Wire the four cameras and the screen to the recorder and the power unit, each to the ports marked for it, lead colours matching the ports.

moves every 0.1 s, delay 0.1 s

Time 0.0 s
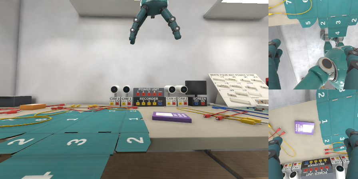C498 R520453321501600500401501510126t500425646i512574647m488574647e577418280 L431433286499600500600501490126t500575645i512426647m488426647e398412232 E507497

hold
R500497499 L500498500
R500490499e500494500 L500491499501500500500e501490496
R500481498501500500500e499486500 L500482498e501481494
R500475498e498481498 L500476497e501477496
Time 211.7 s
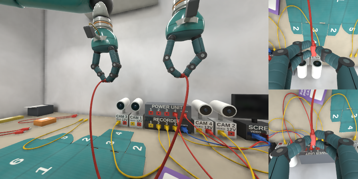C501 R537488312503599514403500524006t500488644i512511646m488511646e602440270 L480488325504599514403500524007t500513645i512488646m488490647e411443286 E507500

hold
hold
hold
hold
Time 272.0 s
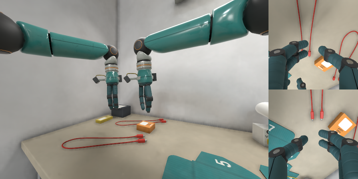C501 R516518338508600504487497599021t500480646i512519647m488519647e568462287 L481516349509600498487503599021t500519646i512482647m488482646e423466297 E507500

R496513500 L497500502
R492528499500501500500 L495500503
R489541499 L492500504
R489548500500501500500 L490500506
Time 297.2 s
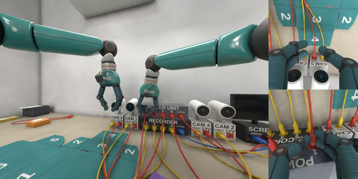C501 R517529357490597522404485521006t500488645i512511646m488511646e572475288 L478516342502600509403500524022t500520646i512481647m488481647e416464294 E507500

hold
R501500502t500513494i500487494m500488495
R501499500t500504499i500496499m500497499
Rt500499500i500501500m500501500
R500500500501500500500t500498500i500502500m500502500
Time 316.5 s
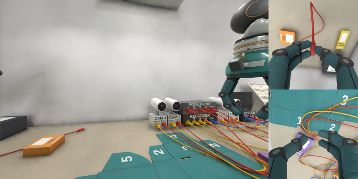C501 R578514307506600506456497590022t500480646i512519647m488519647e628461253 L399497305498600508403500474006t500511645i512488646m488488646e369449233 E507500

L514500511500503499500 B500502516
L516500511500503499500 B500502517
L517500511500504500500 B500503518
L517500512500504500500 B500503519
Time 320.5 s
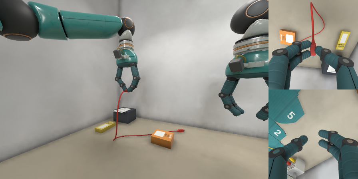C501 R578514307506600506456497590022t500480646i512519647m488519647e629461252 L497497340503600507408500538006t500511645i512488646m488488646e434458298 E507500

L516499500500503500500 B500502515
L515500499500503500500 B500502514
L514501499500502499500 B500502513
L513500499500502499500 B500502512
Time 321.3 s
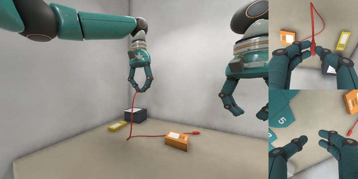C501 R578514307506600506456497590022t500480646i512519647m488519647e629461252 L511497339504600507411500546006t500511645i512488646m488489646e446458298 E507500

L508500499 B500501507
L506500499500501500500 B500501505
L504500500 B500501504
L504500500500501500500 B500500504
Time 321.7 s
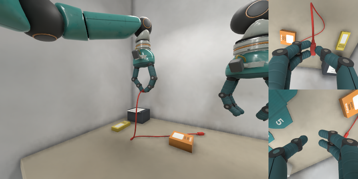C501 R578514307506600506456497590022t500480646i512519647m488519647e629461252 L514497339504600507412500548006t500511645i512488646m488489646e449458298 E507500

L503500500
L502500499 B500500502
L501500499
L500500500
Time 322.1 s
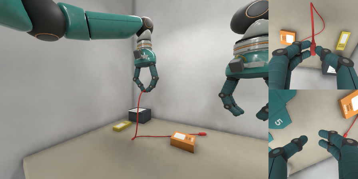C501 R578514307505600506456497590022t500480646i512519647m488519647e629462252 L515497339504600507413500548006t500511645i512488646m488489646e450458299 E507500

hold
hold
R502501514500503500500
R504502530500507500500
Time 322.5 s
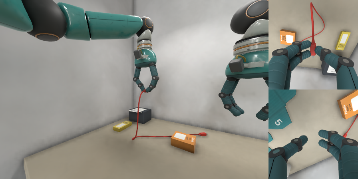C501 R579514310506600506457497590022t500480646i512519647m488519647e628462253 L515497339504600507413500548006t500511645i512488646m488489646e450458299 E507500

R505503543500510500500
R507503551500512500500
R508503554500513500500
R507503554501513500500
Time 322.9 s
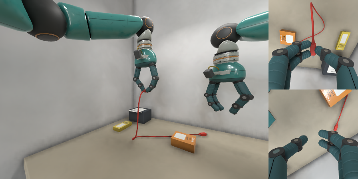C501 R581516328506600504472498596022t500480646i512519647m488519647e621464262 L515497339504600507413500548006t500511645i512488646m488489646e450458298 E507500

R507503552501512499500e464501531
R507504549501511499500e460500530
R506502543501510500500
R505502535501508500500
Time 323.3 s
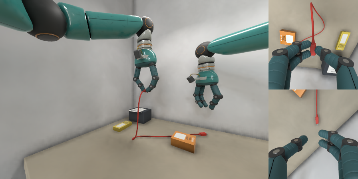C501 R584517352507600503491498600022t500480646i512519647m488519647e600466279 L515497339504600507413500548006t500511645i512488646m488489646e450458298 E507500

R503502522501505499500
hold
hold
hold
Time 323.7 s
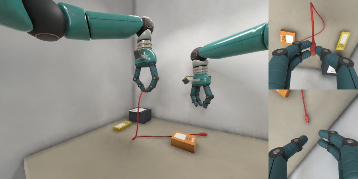C501 R585518358508600503495497600022t500480646i512519647m488519647e592466282 L515497339504600507413500548006t500511645i512488646m488489646e450458299 E507500

R499513496500499500500
R496528492500497500500
R496541490500496500500
R496547490500496500500
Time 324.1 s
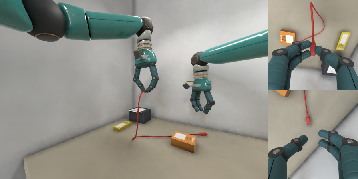C501 R583526355508600503492497600022t500480646i512519647m488519647e596470281 L515497339504600507413500548006t500511645i512488646m488489646e450458299 E507500

R497546493500497500500e509520495 Lm500517491
R498540496
R499528498
R499519498500499500500
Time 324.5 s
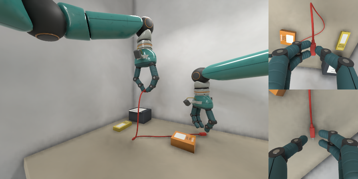C501 R583545352508600503489498599022t500480646i512519647m488519647e600479279 L515497339504600507413500548006t500511645i512488646m488489646e450458299 E507500

R499511499
R500507500
R500503500
R500502500t500501500
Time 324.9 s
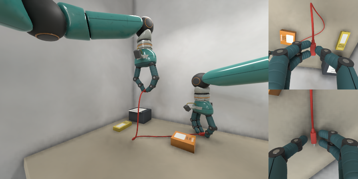C501 R582549352508600504488497599021t500480646i512519647m488519647e600482279 L515497339504600507413500548006t500511645i512488646m488489646e450458299 E507500

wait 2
R499501501t500505500i500495500m500495500
R498501501
R498501501t500505500i500495500m500495500
R499500500t500505500i500495500m500494500 L500499500
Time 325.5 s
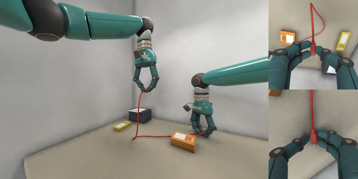C501 R582549352508600503488498599014t500484645i512515647m488515647e599482279 L515497339504600507413500548006t500511645i512488646m488489646e450458299 E507500

R500496500t500505500i500495500m500494500 L498497498500499500500
R500490500t500501500i500495500m500494500 L495495495501497500500
R499480499t500505498i500496498m500496498 L493492492501495500500
R498472497500499500500t500513493i500491495m500491495 L492490490500494500500
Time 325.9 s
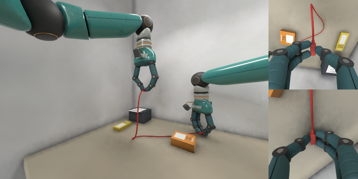C501 R581546352508600503488497599009t500485646i512512647m488511648e600480279 L514495337504600508411500546006t500511645i512488646m488489646e447457298 E507500

R497462494500497500500t500521489i500486493m500486493 L492490490500495500500
R497453491500495500500t500521489i500485493m500485493e509474494 L491490490501495500500
R496451489500493500500e509472493 L491490490501494499500
R495451487500491500500 L492490490501494499500
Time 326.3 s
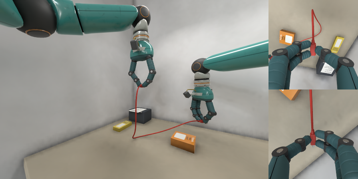C501 R581531349508600504484497599006t500488645i512511646m488511647e603473277 L510492333503600509408500539006t500511645i512488646m488489646e443455298 E507500

R495453484499488499500m500484493 L492491490500494500500e489490497
R496452481499485499500 L492489490501494500500e488483495
R495454478500481499500 L492490489501495500500e489486495
R494456475500477499500 L492490489500495500500
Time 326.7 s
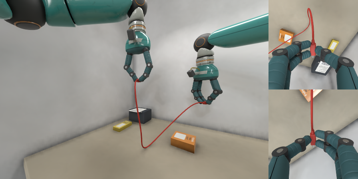C501 R578507341508600506462498593006t500488645i512511646m488511646e609460272 L506486328503599511404500529006t500511645i512488646m488489646e437449296 E507500

R494458471500473499500 L492490490500494500500
R494463468500470498500 L491491490501494500500
R494465467500467498500e514479480 L491489490501494500500e489488494
R494470467500466498500e513478478 L492490490501494500500e489483492
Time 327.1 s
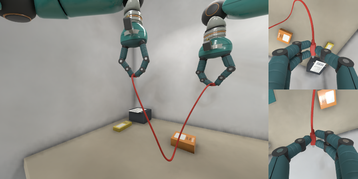C501 R576489328507599510427498568006t500488645i512511646m488511646e615452264 L503482323503599512402500521006t500511645i512488646m488489646e432446294 E507500

R494475466501466499500e514485479 L492490490501494500500e491486493
R495481468500467499500e514494481 L492490490500495500500
R496486474500472499500e511497485 L494492492500496500500
R497491482500480499500e507498490 L495494495500496500500
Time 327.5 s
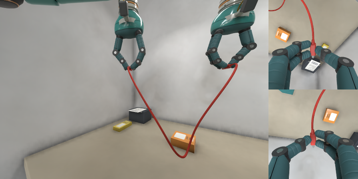C501 R574478314503599514403499524006t500488645i512511646m488511646e621447256 L499478319502599513401500512006t500511645i512488646m488489646e429441291 E507500

R498496490500489499500e505499493 L497498497
R500499497
hold
hold
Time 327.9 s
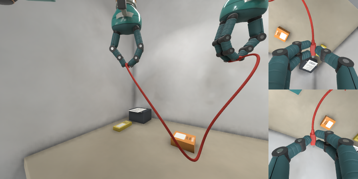C501 R573477310502599514401500510006t500488645i512511646m488511646e622446254 L498477318502599513400500510006t500511645i512488646m488489646e428440291 E507500

hold
Lm500516493
hold
L500500500501500500500
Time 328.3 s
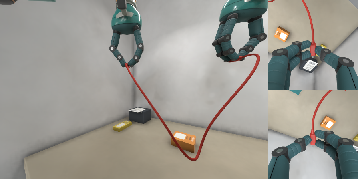C501 R573477311502599514401500510006t500488645i512511646m488511646e622446254 L498477318502599513400500510006t500511645i512488646m488489646e428440291 E507500

hold
hold
hold
hold
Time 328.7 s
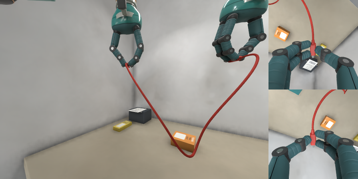C501 R573477311502599514401500510006t500488645i512511646m488511646e622446254 L498477318502599514400500510006t500511645i512488646m488489646e428440291 E507500

hold
hold
hold
hold
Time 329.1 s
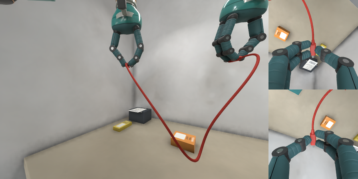C501 R573477311502599514401500510006t500488645i512511646m488511646e622446254 L498477318502599514400500510006t500511645i512488646m488489646e428440291 E507500

hold
hold
hold
B499499499
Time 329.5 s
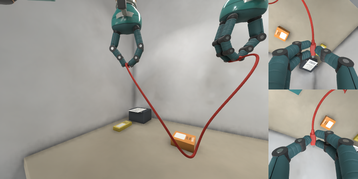C501 R573477311502599514401500510006t500488645i512511646m488511646e622446254 L498477318502599514400500510006t500511645i512488646m488489646e428440291 E507500

B495495497
B488489493
B481483489
B475478485
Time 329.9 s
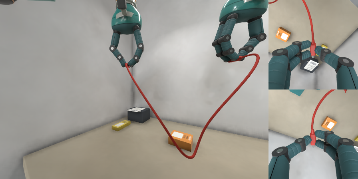C501 R573477311502599514401500510006t500488645i512511646m488511646e624446252 L498477318502599514400500510006t500511645i512488646m488489646e430440289 E507500

B471474482
B467470480
B464468478
B462466477
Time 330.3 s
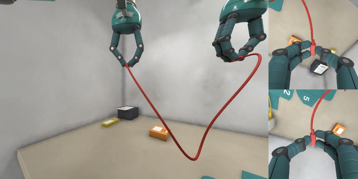C501 R573477311502599514401500510006t500488645i512511646m488511646e622446254 L498477318502599514400500510006t500511645i512488646m488489646e428440291 E507500

Rt500519491i500484493m500484492 B462466477
B463467478
B464469478
B467472480
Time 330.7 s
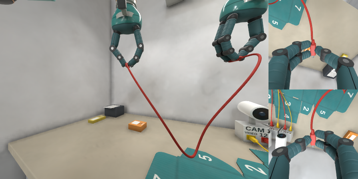C501 R573477311502599514401500510006t500488645i512511646m488511646e624446251 L498477318501599514400500510006t500511645i512488646m488489646e430440290 E507500

B472475483
B477479486
B483484490
B490490493
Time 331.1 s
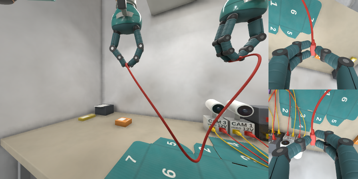C501 R573477311501599514401500510006t500488645i512511646m488511646e623447253 L498477318501599514400500510006t500511645i512488646m488489646e429440291 E507500

B496496497
B499498498
B499494497
B498488495
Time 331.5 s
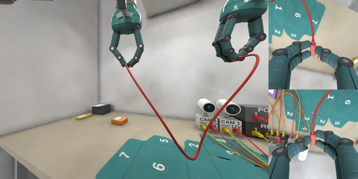C501 R573477311502599514401500510006t500488645i512511646m488511646e623446254 L498477318502599514400500510006t500511645i512488646m488489646e429440291 E507500

B497483492
B496478490
B495474488
R500500500 B494471486
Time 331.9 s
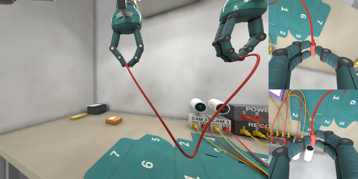C501 R573477311502599514401500510006t500488645i512511646m488511646e624446253 L498477318502599514400500510006t500511645i512488646m488489646e430440291 E507500

B493469485
B493467484
B493465483
B493464483
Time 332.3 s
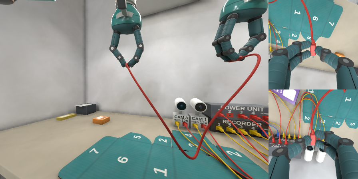C501 R573476310502599514401500510006t500488645i512511646m488511646e625446253 L498477318502599514400500510006t500511645i512488646m488489646e431440291 E507500

B493464483
B494465483
B494467484
B494468485
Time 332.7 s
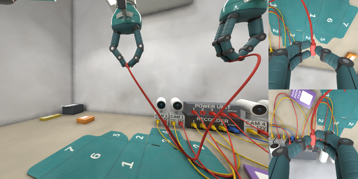C501 R573477311502599514401500510006t500488645i512511646m488511646e624446253 L498477318501599514400500510006t500511645i512488646m488489646e430440291 E507500

B494471486
B495475488
B496479490
B497484492
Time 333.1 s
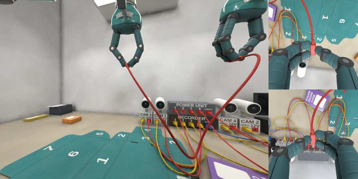C501 R573477311501599514401500510006t500488645i512511646m488511646e623446254 L498477318501599514400500510006t500511645i512488646m488489646e429440291 E507500

B498488494
B499493497
B500497498
B502494497
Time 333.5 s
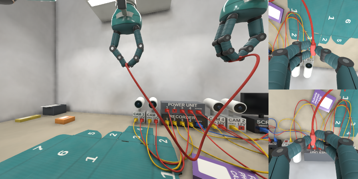C501 R573477311501599514401500510006t500488645i512511646m488511646e622446254 L498477318501599514400500510006t500511645i512488646m488489646e428440291 E507500

B504486494
B506478490
B507473487
B507472487
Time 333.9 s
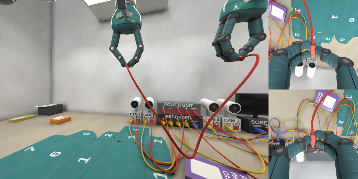C501 R573476310502599514401501510006t500488645i512511646m488511646e623446254 L498477318502599514400501510006t500511645i512488646m488489646e429440291 E507500

B507474488
B506480490
B504488494
B502495498
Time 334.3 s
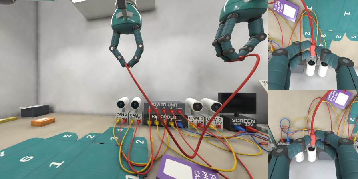C501 R573477311501599514401500510006t500488645i512511646m488511646e622446254 L498477318501599514400500510006t500511645i512488646m488489646e428440291 E507500

B505494497
B512486493
B520478489
B524474487
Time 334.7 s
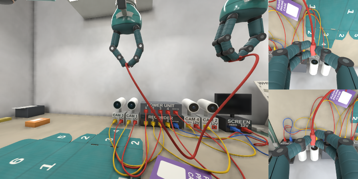C500 R573476310502599515401501510006t500488645i512511646m488511646e624446255 L498477318502599515400501510006t500511645i512488646m488489646e429440292 E507500

B523474487
B519478490
L497498497500500500500 B512487494
hold
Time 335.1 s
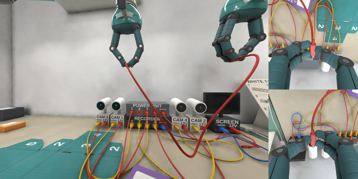C501 R573477311501599514401500510006t500488645i512511646m488511646e622446254 L498477318501599514400500510006t500511645i512488646m488489646e428440291 E507500

hold
hold
hold
hold
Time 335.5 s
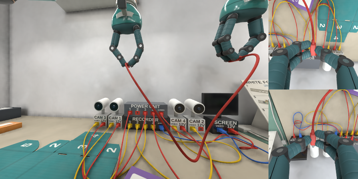C501 R573476310502599514401500510006t500488645i512511646m488511646e623446254 L498477318501599514400500510006t500511645i512488646m488489646e429440291 E507500

hold
hold
hold
hold
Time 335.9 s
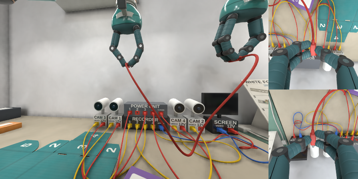C501 R573477311502599514401500510006t500488645i512511646m488511646e622446254 L498477318501599514400500510006t500511645i512488646m488489646e428440291 E507500

hold
Li500517493
hold
R500502501 L500501501
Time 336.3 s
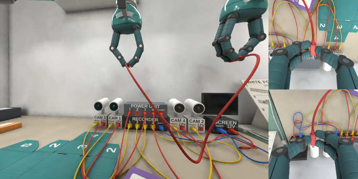C501 R573477311502599514401500510006t500488645i512511646m488511646e622446254 L498477318501599514400500510006t500511645i512488646m488489646e428440291 E507500

R502512506 L502508507
R504525513501500500500 L504518514501500500500
R506538520 L506526521501501500500
R507545524502499500500 L508531526501501500500
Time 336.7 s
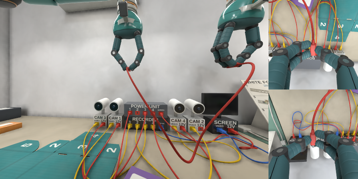C501 R574484314502599515401500510006t500488645i512511646m488511646e623451256 L499482322501599515400500510006t500511645i512488646m488489646e430444293 E507500

R508548526 L508534527502501500500
R508547525502499500500e500518507 L508533526502501499500
R507547524 L508533526502501499500
R507548525502499500500 L507534526
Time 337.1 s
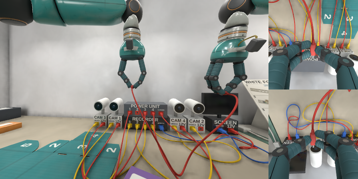C501 R577505325502599517400500509006t500488645i512511646m488511646e623460259 L503497334502599516401500511006t500511645i512488646m488489646e434453297 E507500

R507549525502499500500 L507535525502501500500e511516505
R507549525502500500500 L507535525e512516504
R506548524502500500500 L506535524e512519504
R506546523 L505535522501500499500e512520504
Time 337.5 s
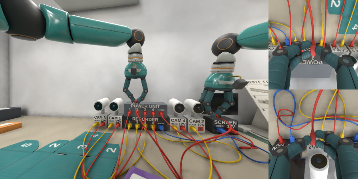C501 R580527336501598519400500508006t500488645i512511646m488511646e620471264 L506512346502598518401499513006t500511645i512488646m488489646e440461299 E507500

R505540520502500500500 L504531519
R503530516 L503523514
R502522510 L502517509501501500500
R501514507 L501511505
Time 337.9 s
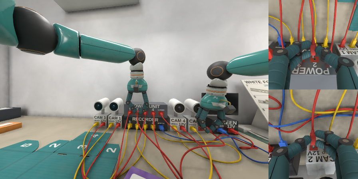C501 R582544344501598520400500508006t500488645i512511646m488511646e617478268 L507525353502598519401500513006t500511645i512488646m488489646e444468300 E507500

R500506503 L500505502501500500500
R500502501
L500500500
hold
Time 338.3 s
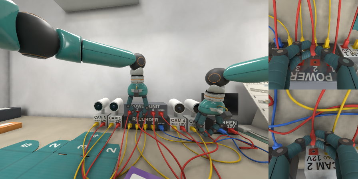C501 R582546346501598521400500508006t500488645i512511646m488511646e616479268 L507527354502598520401500513006t500511645i512488646m488489646e444468300 E507500

hold
R501500501500499499500 L500500502
R501500503 L499500504
R500500504 L499500505
R500499505 L499500506
